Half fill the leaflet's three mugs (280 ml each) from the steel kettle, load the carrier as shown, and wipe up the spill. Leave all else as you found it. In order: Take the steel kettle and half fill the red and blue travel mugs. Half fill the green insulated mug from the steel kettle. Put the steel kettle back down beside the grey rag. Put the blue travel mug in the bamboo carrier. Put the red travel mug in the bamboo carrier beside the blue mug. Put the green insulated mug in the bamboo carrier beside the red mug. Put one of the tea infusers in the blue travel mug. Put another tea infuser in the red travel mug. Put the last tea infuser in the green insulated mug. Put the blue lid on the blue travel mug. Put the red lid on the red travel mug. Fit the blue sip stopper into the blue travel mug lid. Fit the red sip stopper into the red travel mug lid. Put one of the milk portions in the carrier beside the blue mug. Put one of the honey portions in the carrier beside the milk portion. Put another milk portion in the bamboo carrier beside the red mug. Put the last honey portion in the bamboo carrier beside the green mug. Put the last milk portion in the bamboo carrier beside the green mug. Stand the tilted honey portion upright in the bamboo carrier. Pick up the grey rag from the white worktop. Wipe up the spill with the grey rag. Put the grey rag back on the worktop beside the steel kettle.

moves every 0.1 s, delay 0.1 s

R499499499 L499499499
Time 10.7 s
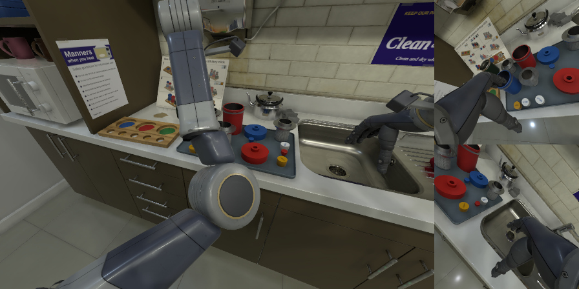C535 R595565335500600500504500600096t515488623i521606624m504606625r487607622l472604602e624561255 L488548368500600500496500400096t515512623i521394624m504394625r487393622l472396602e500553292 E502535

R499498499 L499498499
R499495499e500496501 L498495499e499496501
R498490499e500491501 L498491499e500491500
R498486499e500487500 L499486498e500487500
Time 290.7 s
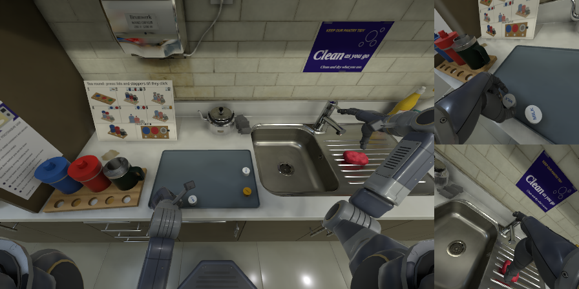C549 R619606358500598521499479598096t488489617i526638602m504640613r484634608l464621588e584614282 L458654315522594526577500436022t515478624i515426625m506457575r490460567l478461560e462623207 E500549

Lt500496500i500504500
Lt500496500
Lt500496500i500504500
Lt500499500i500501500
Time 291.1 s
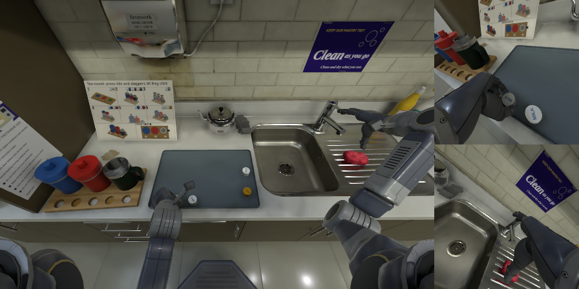C549 R619606358500598521499479598096t488489617i526638602m504640613r484634608l464621588e584614282 L458654315522594526577500436017t515475625i516429625m506457574r490460567l478461560e462623207 E500549

Lt500494498i500506499m500500498r500500498l501500498
Lt501489497i501512498m500500497r500500497l501500497
Lt501486496i502514497m500500497
Lt501486497i502514497m500500497r500500497l501500497
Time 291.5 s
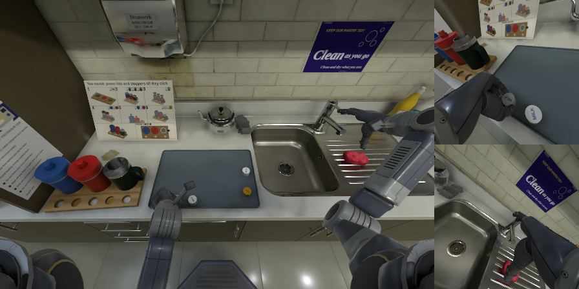C549 R619606358500598521499479598096t488489617i526638602m504640613r484634608l464621588e584614281 L458654315522594526577500436015t515473624i516430625m506457572r490460564l479461558e462623207 E500549

Lm500500497r500500497
Li501514496m500500497l501500497
Lm500500497r500500497
L499497499
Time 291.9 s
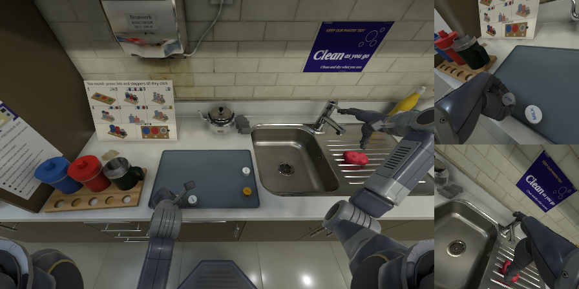C549 R619606358500598521499479598096t488489617i526638602m504640613r484634608l464621588e584614282 L458654315522594526577500436014t515473624i516431625m506457568r490460561l479461555e462623207 E500549

L498485499t501486496m500500497r500499497l500500498
L494473499500499500500
L483467499500498500500m500500497r500499498l500499498
L470469498500496500500
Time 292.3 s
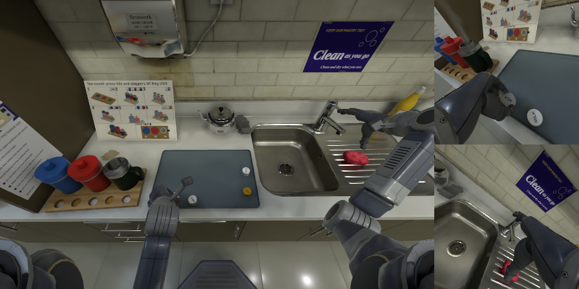C549 R619606358500598521499479598096t488489617i526638602m504640613r484634608l464621588e584614282 L456646315521594527578500437014t515473624i516431625m506457566r490460558l479461553e461624209 E500549

L458480497500494499500m500499498r500499498l500499499
L449492497500493499500
L446498497500492500500
L446499498500492501500m500499499r499499499l500499499
